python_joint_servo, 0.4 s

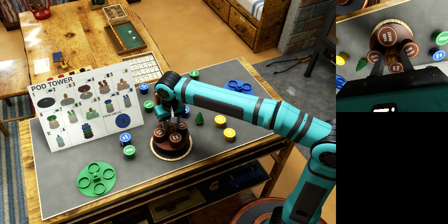R joints -27 -3 99 0 84 38, 564 260 137, 0 0 -100, 19 98 0, 42. Camera -93 673 1097, 57 -35 -75, -55 -84 -2
arm.servo_j([-0.478, -0.052, 1.729, -0.001, 1.466, 0.668])
arm.gripper.move(0.042)

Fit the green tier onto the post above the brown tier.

arm.servo_j([-0.527, -0.021, 1.612, -0.001, 1.552, 0.717])
